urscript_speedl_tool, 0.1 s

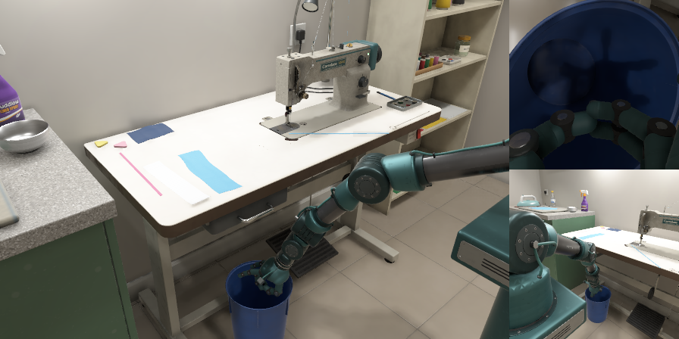R 25 1085 1062, -41 90 14, -68 -41 60, 0, tips 0 -7 129, 35 83 143, 12 1 131, -12 2 131, -35 82 143. Camera 1365, 0 50 87, 100 0 0

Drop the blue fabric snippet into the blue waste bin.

speedl(in_tool([0.000, 0.000, 0.000, 0.00, 0.00, 0.00]), a=5)
rq_move(231)
set_thumb([0.000, -0.066, 0.009])
set_index([0.000, 0.044, -0.032])
set_middle([0.000, 0.072, 0.003])
set_ring([0.000, 0.053, -0.001])
set_little([0.000, 0.044, -0.032])
